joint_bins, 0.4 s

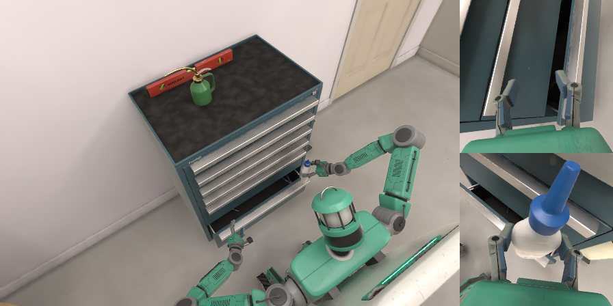R joints 138 47 9 132 -23 27 134, 496 -286 650, 70 43 -57, 52 -86 0, 74. L joints 75 66 63 130 -36 35 55, 459 212 574, 76 -56 -33, -58 -34 -74, 66. Torso joints 13. Base. Camera -54 440 2039, 53 -25 -81, -53 -84 -8

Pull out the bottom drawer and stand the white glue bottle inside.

81 124 139 122 130 173 130 151 103 97 114 111 137 190 83 145 129 128 128 128
